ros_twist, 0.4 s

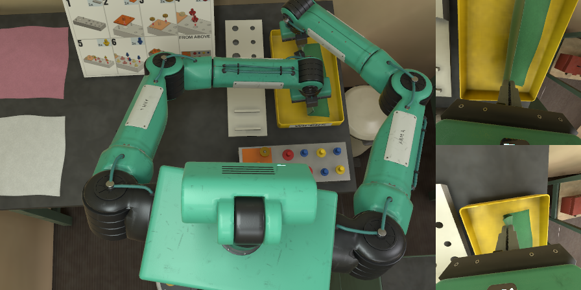R 703 -121 912, 6 -19 -98, 25 -95 20, 2. L 512 -173 913, 3 -21 -98, 23 -95 21, 3. Base. Camera -10 30 2221, 26 4 -97, 16 -99 0

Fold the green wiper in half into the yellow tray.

right_twist: {linear: {x: -0.012, y: 0.051, z: -0.044}, angular: {x: -0.15, y: -0.03, z: 0.00}}
right_gripper: {position: 0.000}
left_twist: {linear: {x: -0.009, y: 0.051, z: -0.044}, angular: {x: -0.15, y: -0.02, z: 0.00}}
left_gripper: {position: 0.006}
cmd_vel: {linear: {x: 0.000, y: 0.000}, angular: {z: 0.000}}
